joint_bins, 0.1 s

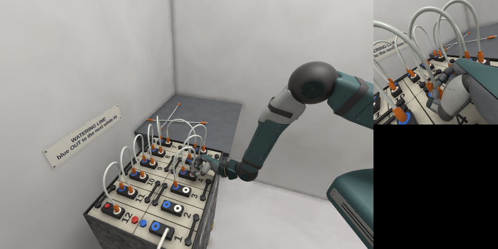R joints -59 66 105 -60 73, 360 562 909, -13 89 -44, 99 15 0, 0, tips 18 37 103, 19 53 106, 6 45 63. Torso joints 744. Base. Camera -166 590 1479, 84 -3 -54, -4 -100 -1

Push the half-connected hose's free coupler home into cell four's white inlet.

128 131 126 127 128 1 128 128 128 128 128 128 128 128 128 128 128 128 128
